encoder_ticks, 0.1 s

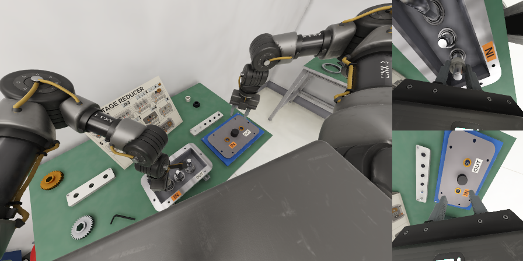R joints 111 56 -120 121 -74 4 16, 430 -380 187, 0 0 -100, -68 -73 0, 52. L joints 92 -6 -115 128 -68 -14 108, 294 36 90, 0 0 -100, -92 40 0, 35. Torso joints 801. Base. Camera 116 -28 665, 53 -22 -82, -38 -92 0
3313,2689,685,3429,1209,2093,2225,52,3094,1978,735,3508,1272,1891,3274,35,801,0,0,2048

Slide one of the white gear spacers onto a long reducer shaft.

3312,2688,685,3429,1209,2093,2225,52,3092,1978,733,3506,1272,1889,3272,0,800,0,0,2048
